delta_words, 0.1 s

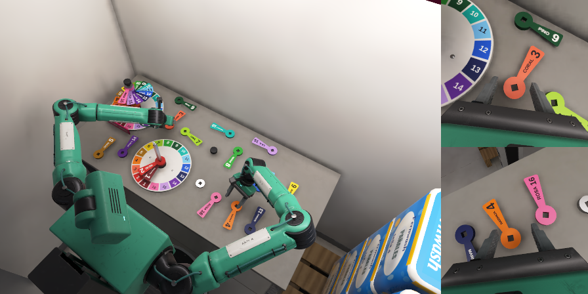R 51 1309 550, -41 84 -35, -66 -1 75, 64. L -287 1324 1008, 12 84 53, 97 1 -23, 64. Base. Camera 1371, 0 84 54, 100 1 0

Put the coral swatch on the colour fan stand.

R right 14 down 8 near 8 ccw 1 L right 0 B500500500
